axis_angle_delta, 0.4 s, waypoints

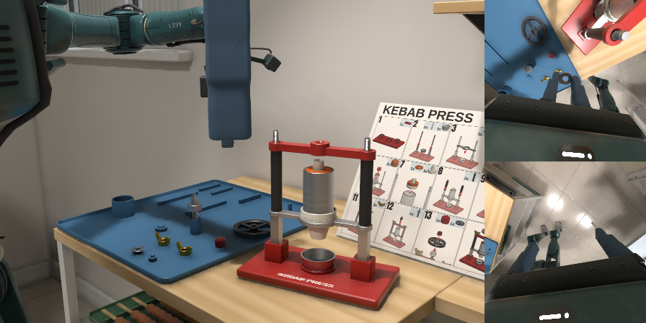R 377 -325 383, 0 0 -100, 0 -100 0, 110. L 376 306 233, 0 0 -100, -2 -100 0, 24. Base. Camera 376 -652 425, 3 97 -24, 100 -3 -2

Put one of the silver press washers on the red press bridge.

right position: 0.0 0.0 0.0
left position: 10.4 -5.7 8.7; rotation: 0.10 -0.02 1.00 2.0; gripper: 1.5
base: 0.0 0.0 0.0
